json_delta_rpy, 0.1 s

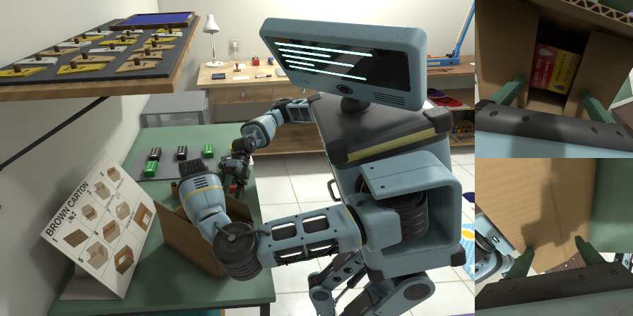R 424 -95 137, 19 83 -52, -32 -45 -83, 81. L 511 10 111, -3 -4 -100, -83 55 0, 110. Base. Camera 325 745 802, 7 -85 -51, -100 -6 -4

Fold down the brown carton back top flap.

{"right": {"position": {"x": 3.2, "y": 4.6, "z": -10.4}, "grip": 0.72}, "left": {"position": {"x": -0.2, "y": -0.1, "z": 1.7}, "rotation": {"roll": -0.3, "pitch": 0.0, "yaw": 0.5}}}
